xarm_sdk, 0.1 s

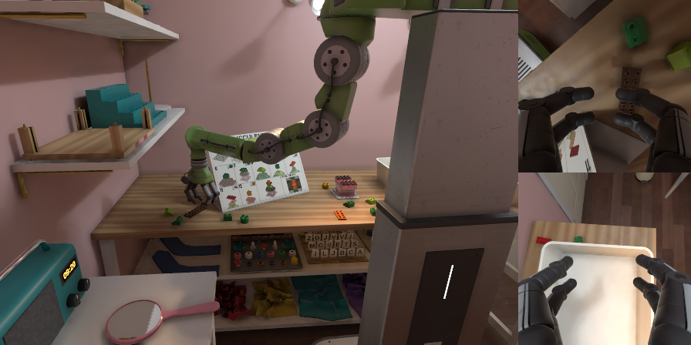R 448 -634 277, 2 -50 -87, -100 -5 0, 86, tips 18 -51 146, 18 51 147, -18 51 146, -18 -51 147. L 374 588 50, -1 -1 -100, 62 78 -1, 25, tips 18 20 131, 18 -21 131, -18 -20 131, -18 21 130. Base. Camera -703 492 562, 93 -10 -34, -11 -99 0
right.set_servo_cartesian([447.9, -634.3, 276.6, 179.7, -30.0, -86.8])
right.set_gripper_position(577)
right.move_thumb(18.4, -50.6, 146.4)
right.move_index(18.4, 51.0, 146.6)
right.move_middle(-18.4, 50.6, 146.4)
right.move_ring(-18.4, -50.9, 146.6)
left.set_servo_cartesian([373.6, 588.1, 50.4, -179.3, -0.3, 141.7])
left.set_gripper_position(170)
left.move_thumb(18.4, 20.5, 130.5)
left.move_index(18.4, -20.7, 130.5)
left.move_middle(-18.4, -20.3, 130.6)
left.move_ring(-18.4, 20.6, 130.5)
base.move(0.0, 0.0, 0.0)

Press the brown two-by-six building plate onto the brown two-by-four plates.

right.set_servo_cartesian([447.1, -634.2, 277.0, 179.8, -29.9, -86.9])
right.set_gripper_position(579)
right.move_thumb(18.4, -50.5, 146.4)
right.move_index(18.4, 51.3, 146.6)
right.move_middle(-18.4, 50.9, 146.4)
right.move_ring(-18.4, -50.5, 146.4)
left.set_servo_cartesian([393.7, 615.6, 41.9, -180.2, -0.4, 141.9])
left.set_gripper_position(166)
left.move_index(18.4, -20.1, 130.5)
left.move_middle(-18.4, -20.3, 130.5)
left.move_ring(-18.4, 20.7, 130.4)
